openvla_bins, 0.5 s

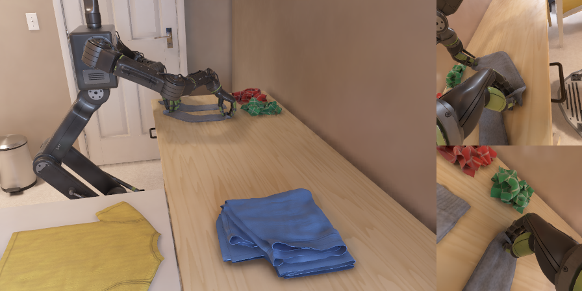R 41 -158 1875, -3 91 41, 98 -5 19, 11, tips 15 34 124, 21 63 126, 4 57 125, -12 57 122, -28 59 109. L -252 -186 1950, 2 92 40, -71 -27 65, 9, tips 15 -34 125, 21 -57 125, 4 -58 125, -12 -58 122, -28 -60 110. Base. Camera 1423, -2 -91 -41

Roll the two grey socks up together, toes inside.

125 127 127 128 127 130 0 128 134 128 128 121 127 128 121 128 128 122 128 128 122 128 131 129 126 129 128 129 0 128 122 128 128 134 127 128 134 128 128 134 128 128 135 128 128 128 128
